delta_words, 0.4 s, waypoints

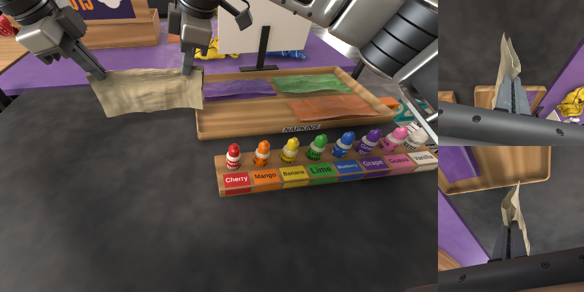R -73 193 409, -29 94 20, 13 25 -96, 2. L -257 193 385, 23 94 27, -12 -24 96, 2. Base. Head -8 48. Camera 366, 0 74 67, 100 0 0

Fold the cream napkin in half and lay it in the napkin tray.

R right 54 down 1 away 36 tipaway 4 tipleft 1 open 2 L right 55 down 1 away 35 tipaway 4 tipleft 1 close 2 E499499
